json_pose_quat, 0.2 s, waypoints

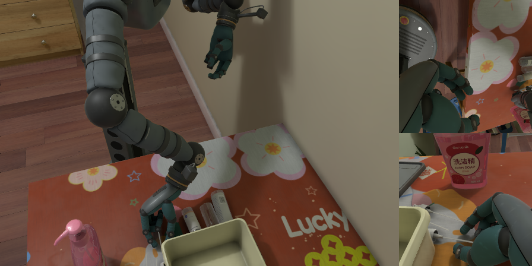R 263 -505 702, 31 -61 -73, -90 -44 -2, 7, tips 15 31 125, 16 62 125, 6 44 74, -10 40 66, -22 39 59. L 272 -46 886, -23 -96 -14, -17 -10 98, 30, tips 15 -25 124, 23 -69 125, 6 -69 125, -10 -40 66, -21 -39 60. Camera 454 -851 1490, -18 66 -73, 96 27 0
{"right": {"position": [0.263, -0.505, 0.702], "rotation": [0.189, 0.786, -0.497, 0.315], "gripper": 0.007, "thumb": [0.015, 0.031, 0.125], "index": [0.016, 0.062, 0.125], "middle": [0.006, 0.044, 0.074], "ring": [-0.010, 0.040, 0.066], "little": [-0.022, 0.039, 0.059]}, "left": {"position": [0.272, -0.046, 0.886], "rotation": [0.655, 0.742, -0.141, -0.032], "gripper": 0.030, "thumb": [0.015, -0.025, 0.124], "index": [0.023, -0.069, 0.125], "middle": [0.006, -0.069, 0.125], "ring": [-0.010, -0.040, 0.066], "little": [-0.021, -0.039, 0.060]}}

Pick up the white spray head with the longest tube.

{"right": {"position": [0.262, -0.506, 0.696], "rotation": [0.191, 0.782, -0.498, 0.322], "gripper": 0.004, "thumb": [0.015, 0.033, 0.124], "index": [0.016, 0.061, 0.125], "little": [-0.021, 0.039, 0.058]}, "left": {"position": [0.272, -0.046, 0.887], "rotation": [0.657, 0.739, -0.147, -0.029], "gripper": 0.029, "thumb": [0.015, -0.025, 0.123], "index": [0.023, -0.069, 0.126], "ring": [-0.010, -0.041, 0.066], "little": [-0.021, -0.040, 0.060]}}
